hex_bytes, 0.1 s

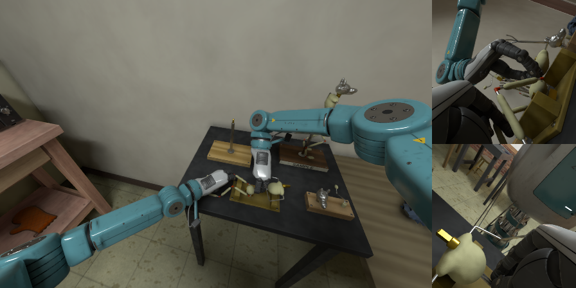R 150 466 327, 4 100 -6, -23 -5 -97, 0, tips 14 45 124, 21 53 125, 4 53 125. L 52 481 371, 52 65 56, -67 71 -19, 9, tips -1 -26 123, 18 -55 123, 6 -44 71. Base. Head -6 40. Camera 1379, 0 64 77, 100 0 0

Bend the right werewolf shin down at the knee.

800800800800800800FFF800800800800800800800800800800800800800800800E6F800800800800800800800800800800800800800800
